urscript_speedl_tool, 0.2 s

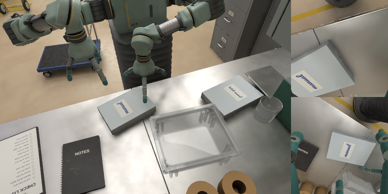R -242 491 549, 0 100 0, 96 0 29, 142, tips 0 -82 147, 71 41 147, -71 41 147. L -51 651 622, -5 100 -3, 85 6 52, 142, tips 0 109 127, 95 -55 129, -95 -55 129. Camera 717, -5 76 64, 100 7 0

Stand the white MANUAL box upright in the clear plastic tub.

speedl(in_tool([0.000, 0.000, 0.000, 0.00, 0.00, 0.00]), a=5) # right
rq_move(0) # right
set_thumb([0.000, 0.000, 0.000]) # right
set_index([0.000, 0.000, 0.000]) # right
set_middle([0.000, 0.000, 0.000]) # right
speedl(in_tool([-0.075, -0.028, -0.071, -0.13, -0.01, -0.04]), a=5) # left
rq_move(0) # left
set_thumb([0.000, 0.000, 0.000]) # left
set_index([0.000, 0.000, 0.000]) # left
set_middle([0.000, 0.000, 0.000]) # left
